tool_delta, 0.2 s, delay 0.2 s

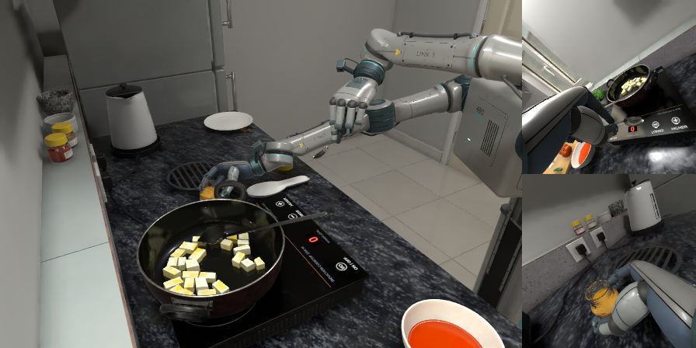R -156 560 867, -56 47 -68, -77 0 64, 53, tips 15 11 122, 24 78 123, 6 80 123, -8 31 78, -18 32 71. L 155 340 731, -16 96 -23, 60 28 75, 0, tips 16 -42 122, 17 -57 121, 7 -33 71, -7 -29 64, -17 -31 57. Camera 592, -1 50 86, 100 3 0

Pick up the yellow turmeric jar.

R500500500500500500481t501520497i499490499m500490498r500499497l501500498 L500500500500500500501t501490497i501506498m500500499r500500500l501500500
